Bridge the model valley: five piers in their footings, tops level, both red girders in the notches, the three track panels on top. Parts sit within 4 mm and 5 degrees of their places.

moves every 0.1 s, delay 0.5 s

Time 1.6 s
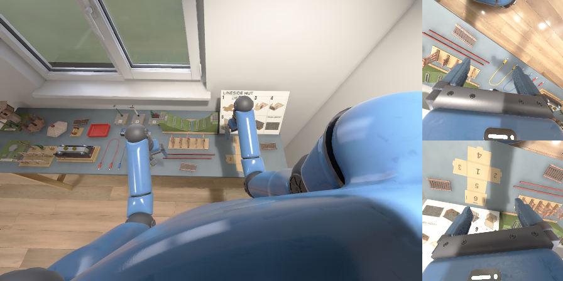C561 R534686359500600500407500464094e544651284 L433686325500600500407500464094e443650249

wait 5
B502501498
B506503495
B511505491
B515506487
B520508483
B524510479
B527511476
B529512474
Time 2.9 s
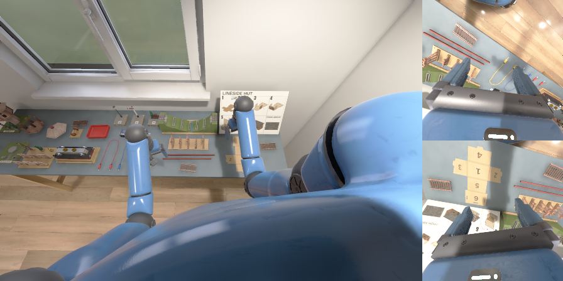C561 R534686360500600500407500464094e543651284 L433685326500600500407500464094e442650250

R500500500 B532513472
B534514470
B536515468
B537515467
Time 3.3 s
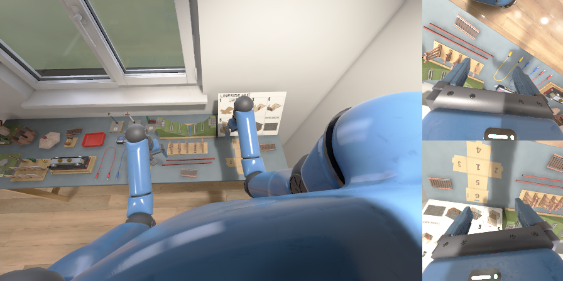C561 R534686360500600500407500464094e544651283 L433686325500600500407500464094e443650248

B537515467
B536514468
B535514469
B534514470
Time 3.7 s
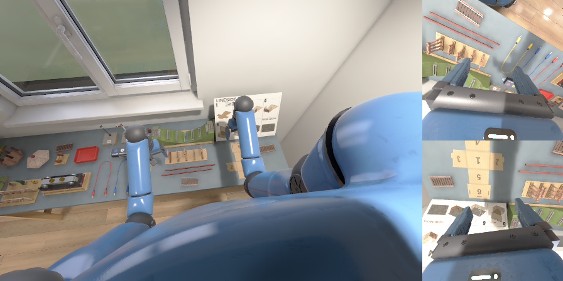C561 R534686360500600500407500464094e544651283 L433686326500600500407500464094e444650248

L501499499 B532513472
B530512474
B527511477
B523510479
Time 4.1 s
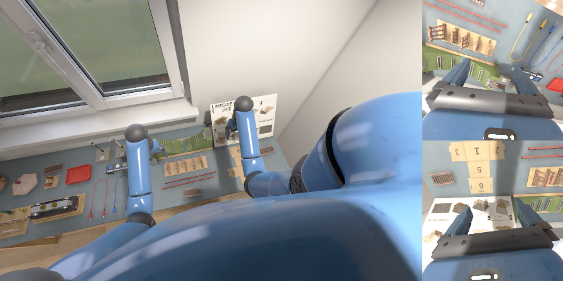C561 R535686359500600500407500464094e545651283 L433686325500600500407500464094e444650247

B519508483
B514506487
B510505491
B506503494
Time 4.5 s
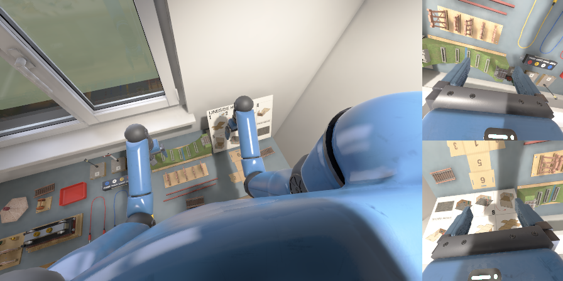C561 R534686359500600500407500464094e545651283 L433686325500600500407500464094e444650248

hold
hold
hold
hold
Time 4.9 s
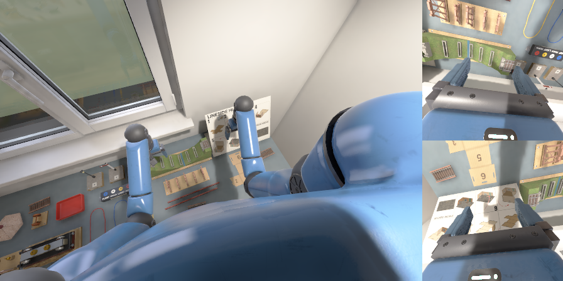C561 R535686359500600500407500464094e544651283 L433686325500600500407500464094e443650248

hold
hold
R500501500 L500501500
R500507500e500507500 L500507500e500507500
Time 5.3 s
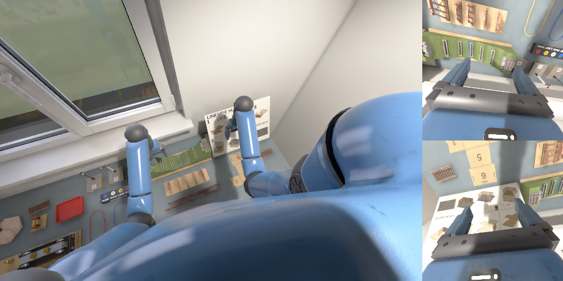C561 R534686359500600500407500464094e544651284 L433686325500600500407500464094e443650249

R500515500e500516500 L500515500e500516500
R500522500e500521500 L500522499e500521500
R500524500e500521499 L500524500e500521499
R500524500e500521499 L500524500e500520499
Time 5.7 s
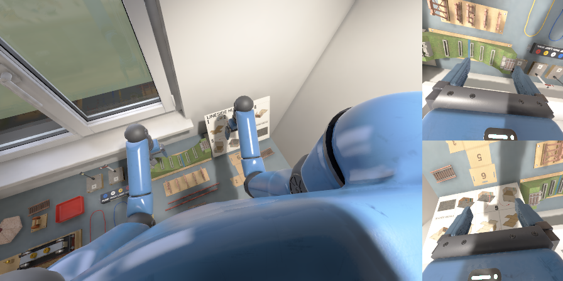C561 R534686359500600500407500464094e544651284 L433686325500600500407500464094e443650249

R500520500e500520500 L500520500e500520500
R500512499e500519502 L500512500e500519502
hold
R500500500
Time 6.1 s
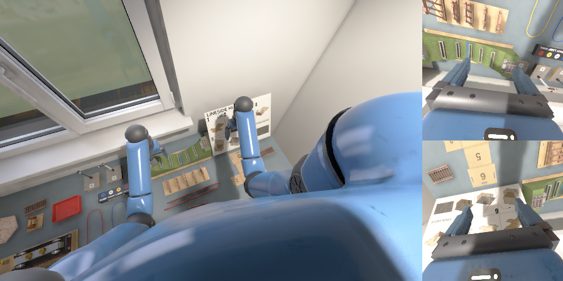C561 R534687360500600500407500464094e544650284 L433687325500600500407500464094e442649249

hold
L500501499
hold
L505502500500500500460
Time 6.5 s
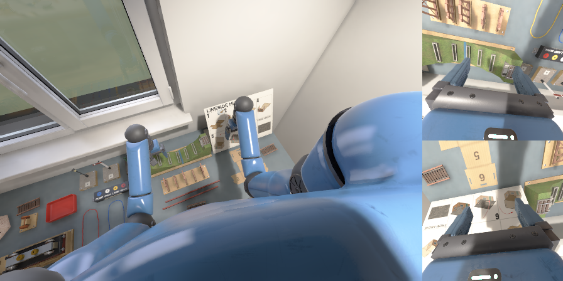C561 R534686359500600500407500464094e544650284 L433686325500600500407500464094e443649249

L517505499500500500460
L530509498500500500460
L542512497
L549514497500500500460
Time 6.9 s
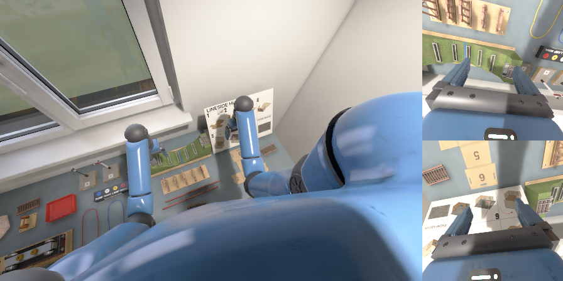C561 R534686360500600500407500464094e544651284 L433686325500600500407500464094e442650250

L551515496500500500460
L551515497500500499462
L551515497
L551515497
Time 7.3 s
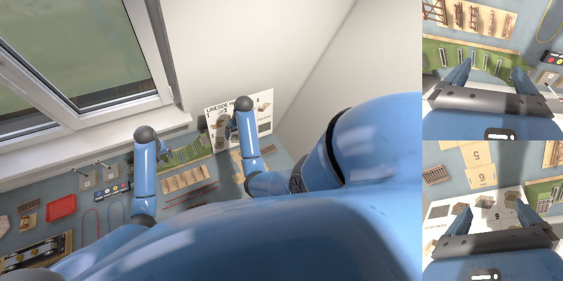C561 R534686359500600500407500464094e544651284 L442689325500600500407500464084e445650248

L550515497
L545513497
L534509498
L521505499
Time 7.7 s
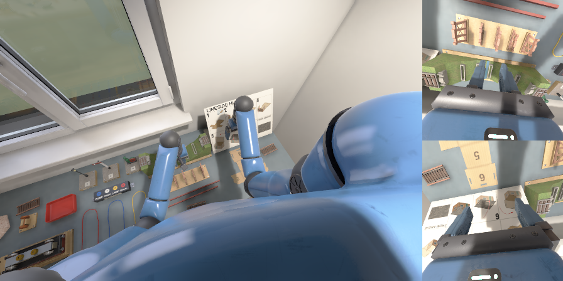C561 R534686360500600500407500464094e544651284 L464695323500600500407499464026e449651246

L508502499
L501501500
hold
hold
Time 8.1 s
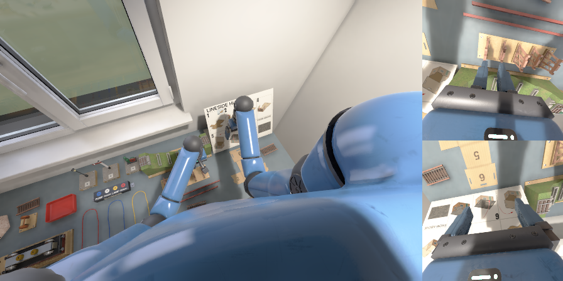C561 R534686360500600500407500464094e544651284 L485702322500600500407500464024e455650248

L500508500500500500494
L500516500
L499516500
L499513500
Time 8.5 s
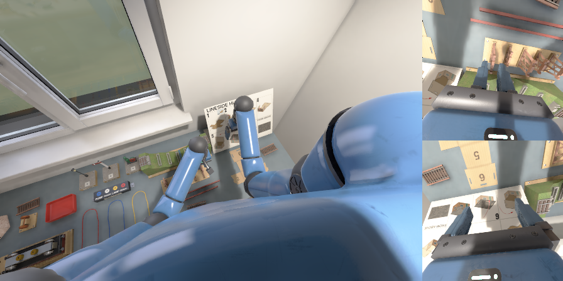C561 R534686360500600500407500464094e544651284 L488703322500600500407500464024e457649249

hold
L500502500
hold
L500500500500500500482
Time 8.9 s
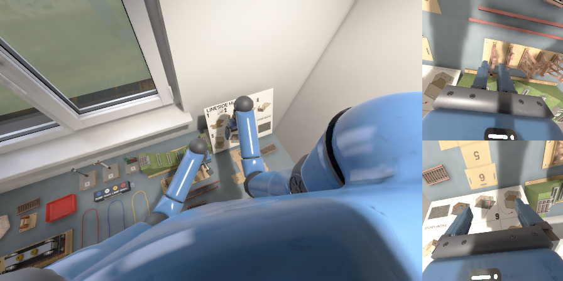C561 R534686360500600500407500464094e544651284 L488707322500600500407500464024e456649249

hold
hold
hold
hold
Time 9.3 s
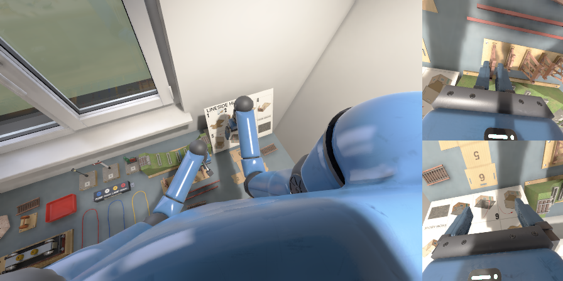C561 R534686360500600500407500464094e544651284 L488710322500600500407500464018e456649249

hold
L500489499
L499477501
L490467506
L479463513
L467474521
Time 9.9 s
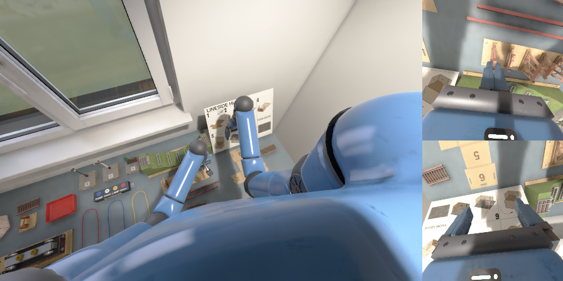C561 R534686360500600500407500464094e544651284 L488710322500600500407500464006e456649249

L458491527
L454504529
L454510529
L456513528501500501500
